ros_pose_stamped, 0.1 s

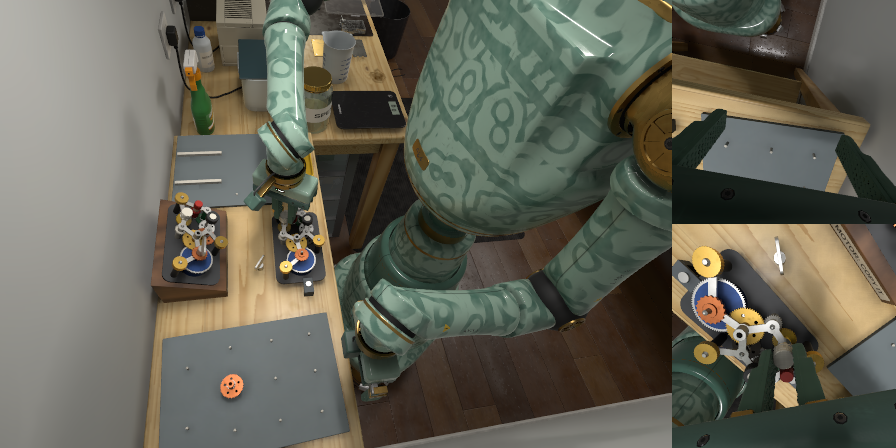R 379 -28 93, 1 1 -100, 83 -55 0, 19. L 298 278 92, 0 1 -100, 9 100 1, 110. Base. Camera 449 394 731, -22 -50 -84, -97 23 12
right_pose: {position: {x: 0.3790, y: -0.0285, z: 0.0928}, orientation: {x: -0.881, y: -0.473, z: -0.007, w: 0.003}}
right_gripper: {position: 0.0185}
left_pose: {position: {x: 0.2981, y: 0.2775, z: 0.0916}, orientation: {x: 0.046, y: 0.999, z: 0.004, w: 0.002}}
left_gripper: {position: 0.1100}
base: {forward: 0.0000, left: 0.0000, turn_left: 0.000}

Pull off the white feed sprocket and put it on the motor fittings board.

right_pose: {position: {x: 0.3792, y: -0.0294, z: 0.1008}, orientation: {x: -0.881, y: -0.473, z: -0.007, w: 0.003}}
right_gripper: {position: 0.0087}
left_pose: {position: {x: 0.2979, y: 0.2774, z: 0.0919}, orientation: {x: 0.046, y: 0.999, z: 0.004, w: 0.002}}
